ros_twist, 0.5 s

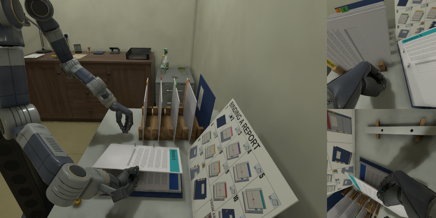R 385 -407 93, 68 73 -9, 5 -17 -98, 0, tips 16 42 123, 21 56 124, 4 56 124, -12 55 121, -27 54 109. L 381 -105 50, -7 -39 -92, -99 -6 10, 0, tips 15 -42 124, 22 -51 126, 4 -49 125, -12 -51 122, -28 -53 109. Base. Camera 339 -854 561, 26 84 -48, 96 -29 1

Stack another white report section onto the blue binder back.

right_twist: {linear: {x: -0.005, y: -0.010, z: -0.083}, angular: {x: -0.54, y: 0.36, z: -0.07}}
right_gripper: {position: 0.000}
right_thumb: {thumb_x: -0.004, thumb_y: -0.019, thumb_z: 0.012}
right_index: {index_x: 0.000, index_y: 0.013, index_z: 0.008}
right_middle: {middle_x: 0.000, middle_y: 0.004, middle_z: 0.003}
right_ring: {ring_x: 0.000, ring_y: 0.000, ring_z: 0.000}
right_little: {little_x: 0.000, little_y: 0.000, little_z: 0.000}
left_twist: {linear: {x: 0.000, y: 0.000, z: 0.000}, angular: {x: 0.00, y: 0.00, z: 0.00}}
left_gripper: {position: 0.000}
left_thumb: {thumb_x: 0.000, thumb_y: 0.000, thumb_z: 0.000}
left_index: {index_x: 0.000, index_y: 0.000, index_z: 0.000}
left_middle: {middle_x: 0.000, middle_y: 0.000, middle_z: 0.000}
left_ring: {ring_x: 0.000, ring_y: 0.000, ring_z: 0.000}
left_little: {little_x: 0.000, little_y: 0.000, little_z: 0.000}
cmd_vel: {linear: {x: 0.000, y: 0.000}, angular: {z: 0.000}}
